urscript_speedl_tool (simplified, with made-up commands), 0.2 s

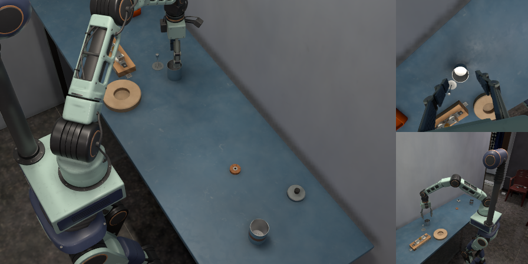R -43 1368 1317, 0 100 -1, 16 -1 -99, 79. Base. Camera 1492, 2 82 58, 100 -3 0

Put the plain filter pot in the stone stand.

speedl(in_tool([0.000, -0.011, 0.037, -0.03, 0.03, 0.05]), a=5)
rq_move(109)
set_base([0.000, 0.000, 0.00])
